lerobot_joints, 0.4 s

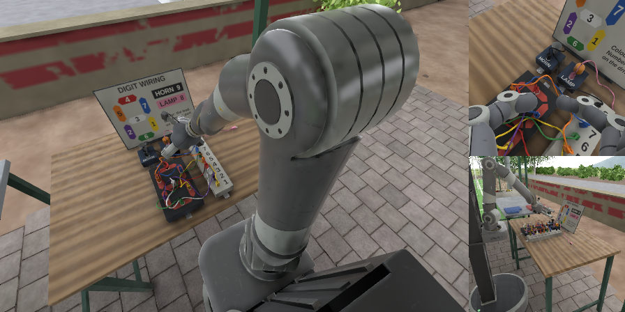R joints 29 1 30 136 70 33 -31, 543 144 1013, 51 49 -70, 71 -70 3, 25, tips 0 -25 158, 30 124 157, 0 23 160, -30 124 158. Torso joints 696. Base. Head -26 53. Camera 7 125 1558, 54 -26 -80, -44 -90 0
{"j1.pos": 28.8, "j2.pos": 0.8, "j3.pos": 30.2, "j4.pos": 136.4, "j5.pos": 70.2, "j6.pos": 33.4, "j7.pos": -31.3, "grip.pos": 16, "thumb_x.pos": 0.0, "thumb_y.pos": -25.2, "thumb_z.pos": 158.1, "index_x.pos": 30.3, "index_y.pos": 124.3, "index_z.pos": 157.0, "middle_x.pos": 0.0, "middle_y.pos": 23.2, "middle_z.pos": 160.2, "ring_x.pos": -30.3, "ring_y.pos": 123.5, "ring_z.pos": 158.1, "t1.pos": 696.4, "forward.pos": 0.0, "left.pos": 0.0, "turn_left.pos": 0.0, "pan.pos": -25.8, "tilt.pos": 52.8}

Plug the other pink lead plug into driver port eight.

{"j1.pos": 26.4, "j2.pos": 8.1, "j3.pos": 22.3, "j4.pos": 125.4, "j5.pos": 38.3, "j6.pos": 38.6, "j7.pos": -14.1, "grip.pos": 16, "thumb_x.pos": 0.0, "thumb_y.pos": -25.2, "thumb_z.pos": 158.2, "index_x.pos": 30.3, "index_y.pos": 124.4, "index_z.pos": 157.4, "middle_x.pos": 0.0, "middle_y.pos": 23.2, "middle_z.pos": 160.2, "ring_x.pos": -30.3, "ring_y.pos": 126.1, "ring_z.pos": 155.6, "t1.pos": 696.5, "forward.pos": -0.3, "left.pos": 0.0, "turn_left.pos": 0.0, "pan.pos": -25.8, "tilt.pos": 52.8}
